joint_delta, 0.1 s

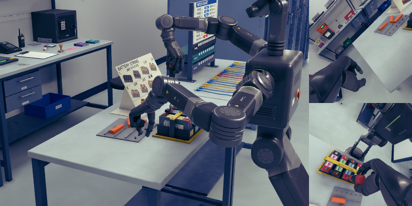R joints 113 24 -102 68 126 -107 -125, 488 -158 309, 30 -5 -95, -94 15 -31, 28, tips 15 24 125, 24 66 126, 7 67 126, -10 40 66, -21 39 60. L joints 134 96 -127 128 76 -65 26, 366 372 201, 0 0 -100, -99 17 0, 6, tips 16 -32 124, 16 -62 126, 6 -43 74, -10 -40 66, -22 -39 59. Torso joints 374. Base. Camera -306 1658 792, 42 -85 -31, -90 -44 0

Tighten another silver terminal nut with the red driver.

R517526474515544593761484t502516495i499498498m499497497r500500497l501500497 L501500501500501499500501t500500500i500500500m500500500l500500499 B500500500
